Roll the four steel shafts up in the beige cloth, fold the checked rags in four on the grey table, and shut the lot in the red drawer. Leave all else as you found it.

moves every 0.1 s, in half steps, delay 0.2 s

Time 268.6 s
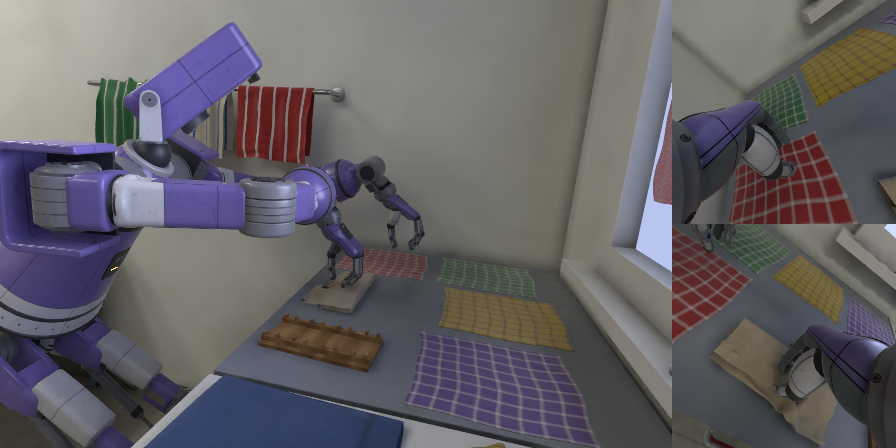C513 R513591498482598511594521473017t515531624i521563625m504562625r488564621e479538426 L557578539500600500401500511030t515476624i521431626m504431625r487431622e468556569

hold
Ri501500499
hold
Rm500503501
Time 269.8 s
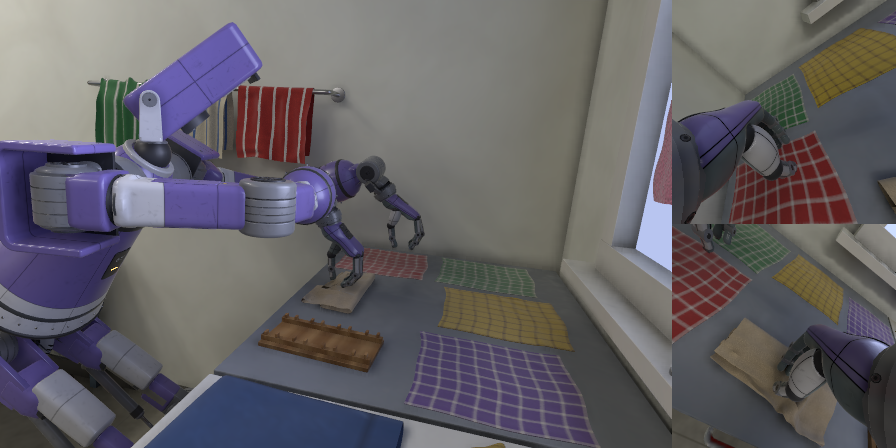C513 R513591498482598511594521473017t515531624i521563625m504563625r488564621e479538426 L557578539500600500401500511030t515476624i521431626m504431625r487431622e468556569

R507484498
R514484497m500499500
R523488494m501498499
R527494492
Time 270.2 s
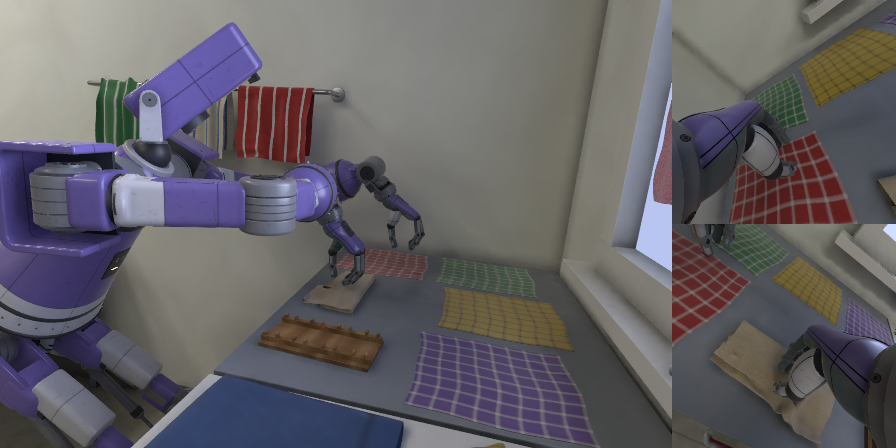C513 R515589497481598511594521473019t515531624i521563626m503566626r488564621e479536426 L557578539500600500401500511030t515476624i521431626m504431625r487431622e468556569

R527498492
R527500492
R527502492
R524504493
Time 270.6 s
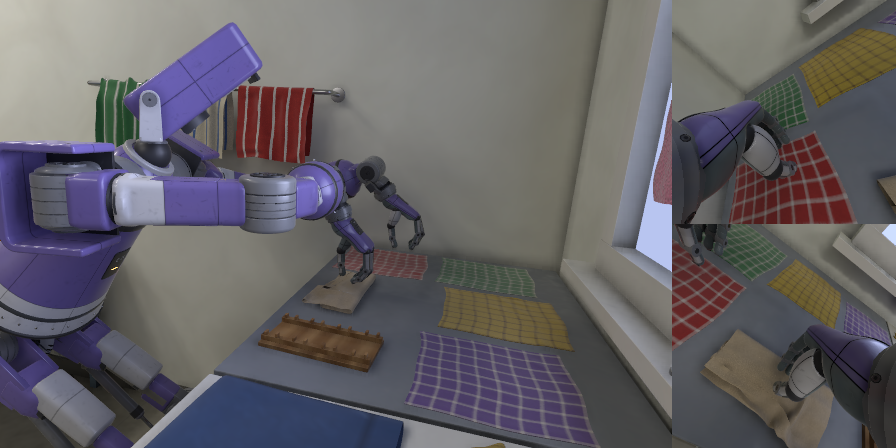C513 R520588496481598511594521473018t515531624i521563626m504564625r488564621e479536426 L557578539500600500401500511030t515476624i521431626m504431625r487431622e468556569

R524506493
R520512494
R514518497
R500516500
